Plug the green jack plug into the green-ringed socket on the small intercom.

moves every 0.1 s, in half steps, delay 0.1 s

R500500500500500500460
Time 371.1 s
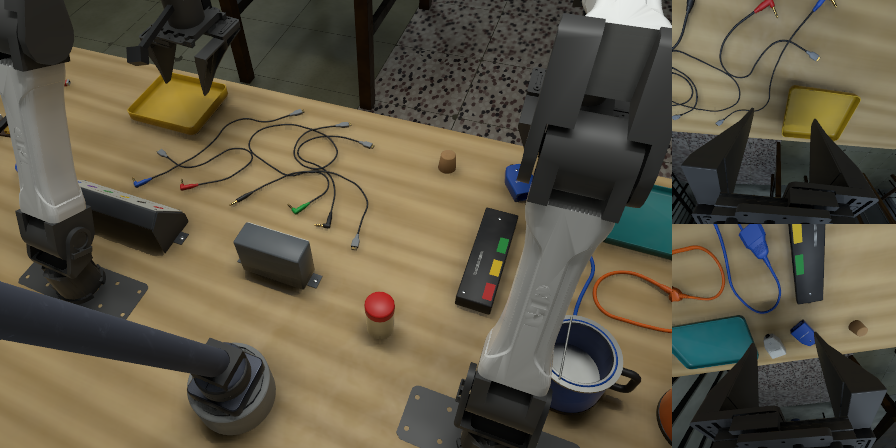C552 R563635374498600497408499540075 L428636433500600499408501540075

R490498502503502500460
R475496506506506503460
R445496508506510506467
R411494509503512508500
R391492513500514508500
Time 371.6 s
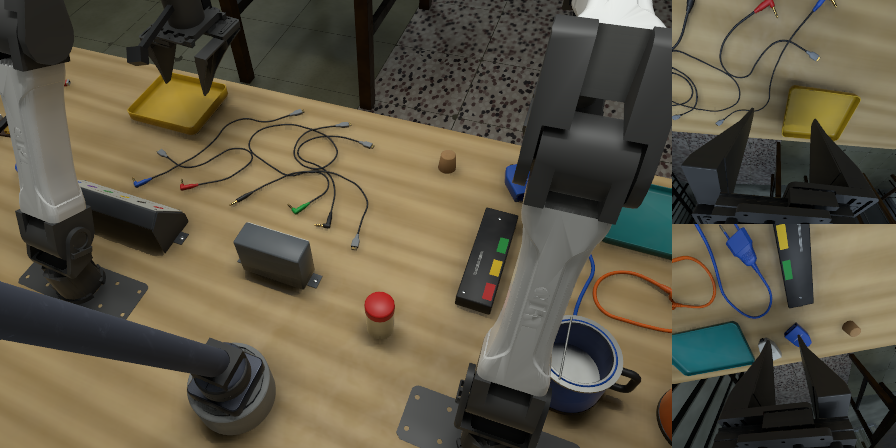C552 R557635375495600498410497544024 L428636433500600499408501540075

R389494518500516508500
R389498521499516510500
R387506525496516510500
R387510525495516509500
R390514528495516509500
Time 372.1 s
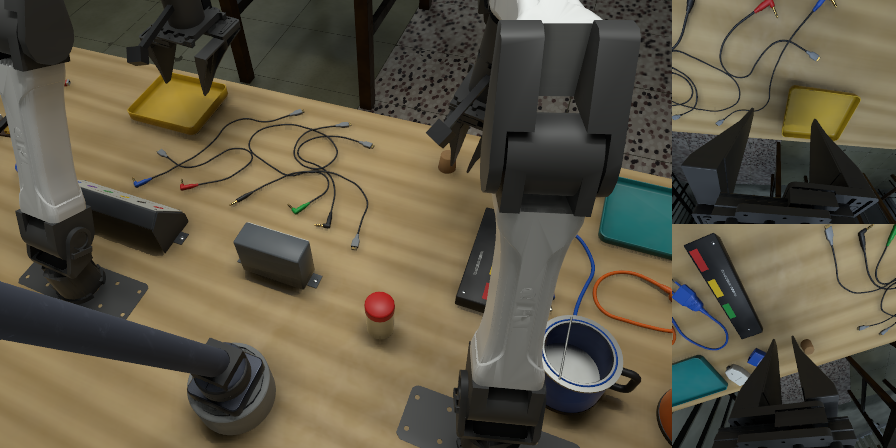C552 R528636379488599496418492556021 L428636433500600499408501540075

R390514528495516509500
R388514528495514509500
R386516527495514509500
R383518527493514507500
R382522526493516507500
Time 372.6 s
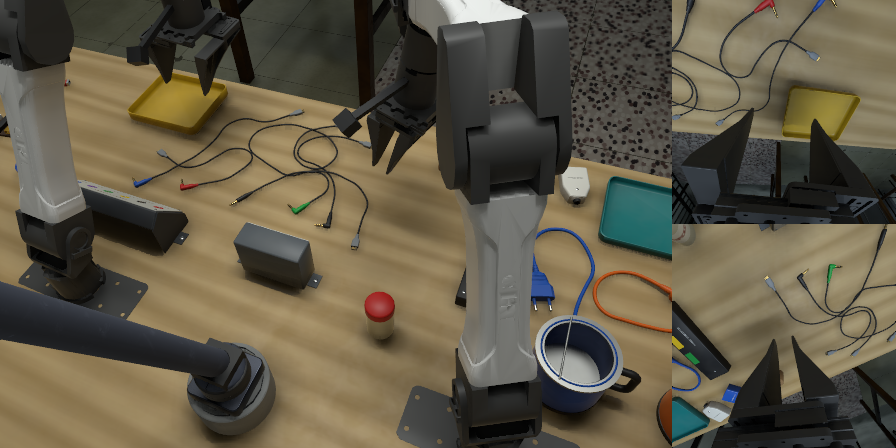C552 R502639384481598491426492566021 L428636433500600499408501540075

R383528524492514506500
R389534521489514506500
R393542522489514506500
R406546518490514504500
R421548516490512504500
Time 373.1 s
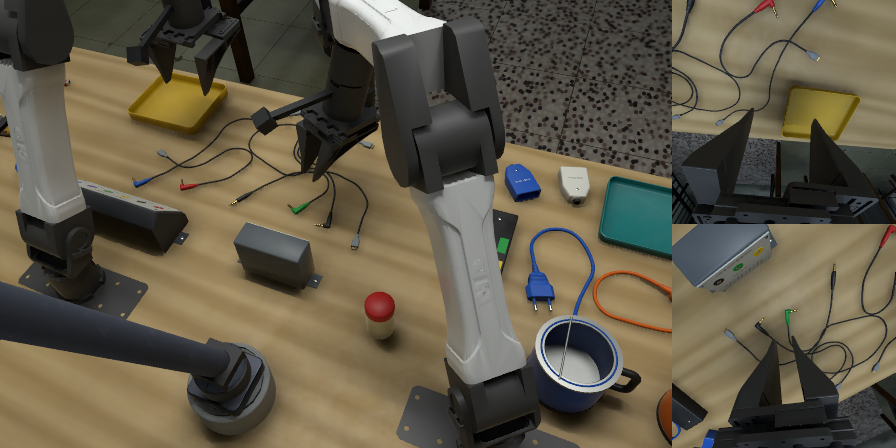C552 R480645388477596485433496574021 L428636433500600499408501540075

R445542514492510503500
R464534512494508503500
R478522509497506503500
hold
hold
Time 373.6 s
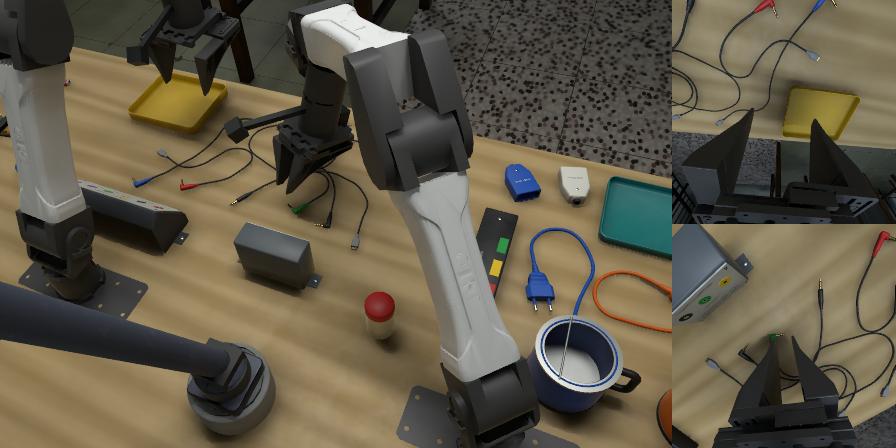C552 R471652389476595482438499579021 L428636433500600499408501540075

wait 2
R501506501499500501500
R511508497
R520518491493502502500
R529530489489504500500
R530534492490504499500
R522540494492502500500
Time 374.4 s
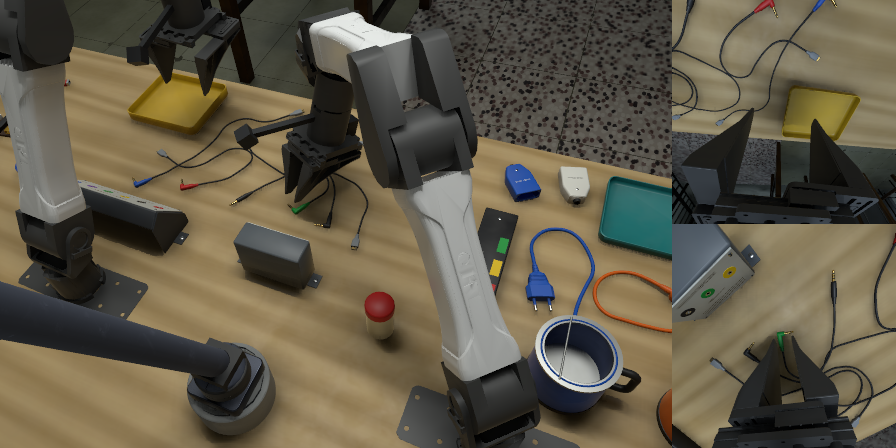C552 R475656387476594477440504580021 L428636433500600499408501540075

R514542494492500500500
R508540497
R503534497
R501528499
R503524500
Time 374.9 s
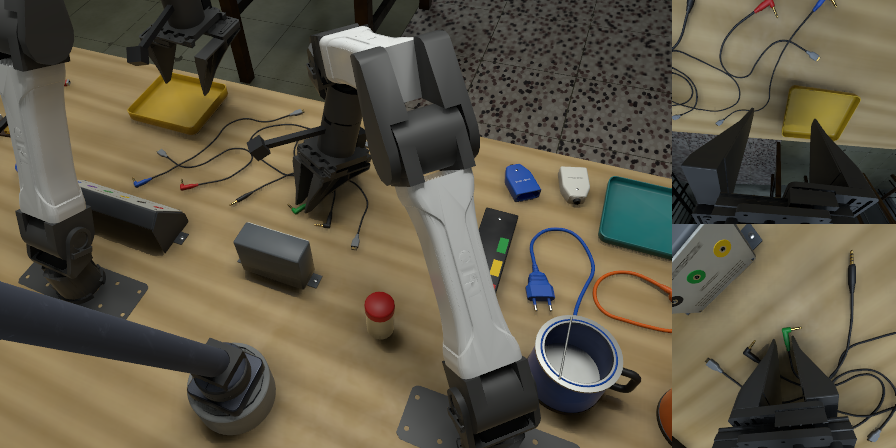C552 R478662387477594475440507580021 L428636433500600499408501540075

R503520500497500500500
R504520498
R504520498497500500480
hold
R503520500
hold
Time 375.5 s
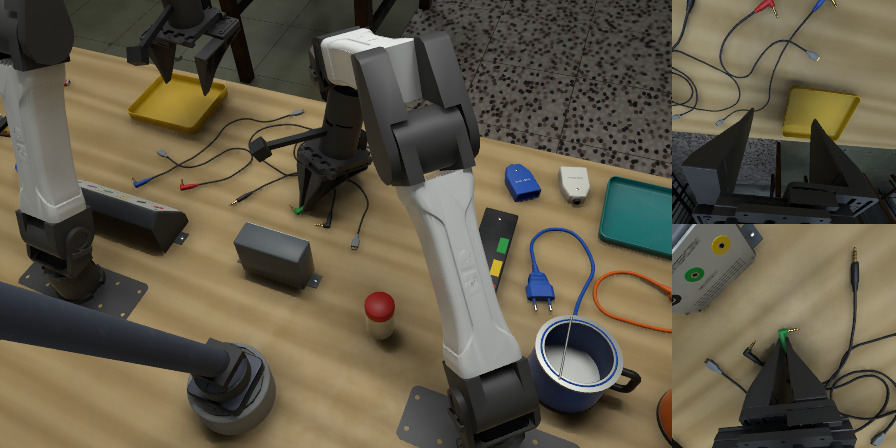C552 R478662387477594474440507580006 L428636433500600499408501540075

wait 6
R500502503501500501500
R499484504503498503500
R497478506510488504500
R497472506517476505500
R497470509521468507500
R493466510524462509500
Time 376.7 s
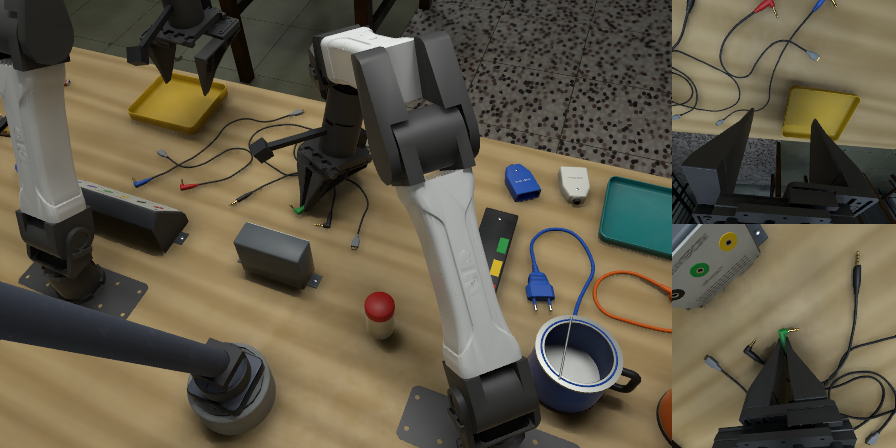C552 R478661386477594475433504574006 L428636433500600499408501540075

R490466510524460509500
R493468507526460508500
R494468506526462508500
R496470504523462508500
R497478497520462505500
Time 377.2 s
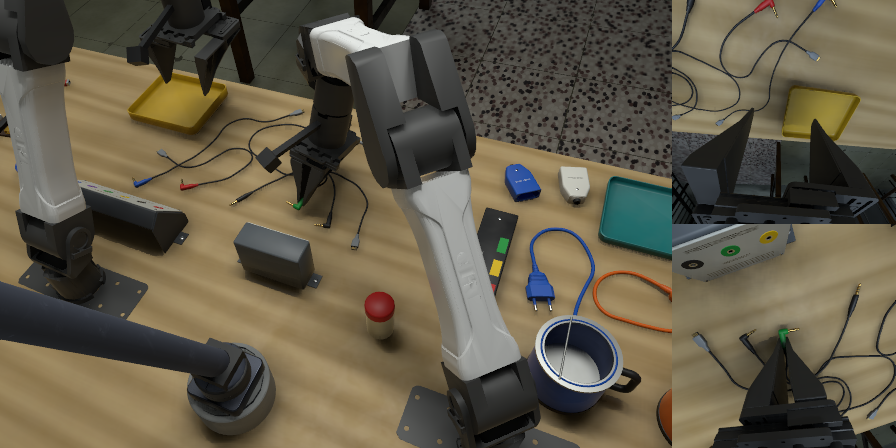C552 R477657387478596482415490552006 L428636433500600499408501540075

R497482494518460504500
R496480493520460505500
R496480496520462505500
R496480496520462505500
R496482496520460505500
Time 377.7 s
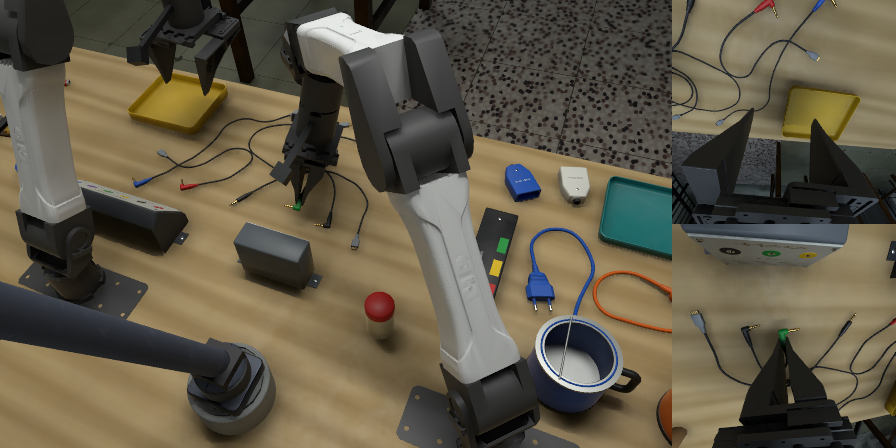C552 R477655384478597486404482522006 L428636433500600499408501540075

R496482496520460505500
R496482496521460504500
R494482494521462504500
R496482493521462504500
R496482493521462504500
